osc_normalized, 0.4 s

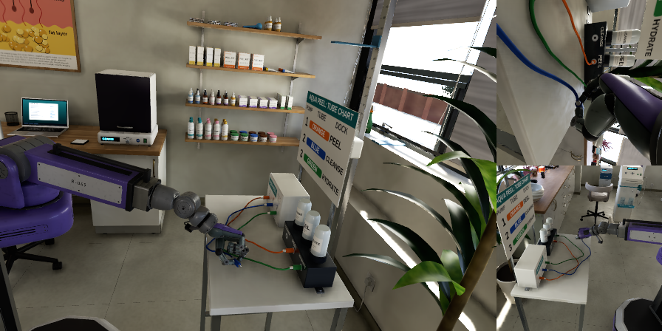R 549 -449 925, -3 -71 -71, 100 -4 0, 0, tips 17 37 104, 20 59 104, 7 32 70, -8 29 63, -17 31 56. Base. Camera 172 -1052 1523, 50 79 -37, 86 -50 9

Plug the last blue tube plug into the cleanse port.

[0.279, 0.136, 0.003, 0.003, 0.004, 0.456, 0.99, 0.005, 0.018, -0.022, 0.006, -0.012, -0.017, 0.000, 0.000, 0.000, 0.000, 0.000, 0.000, 0.000, 0.000, 0.000, 0.000, 0.000, 0.000]
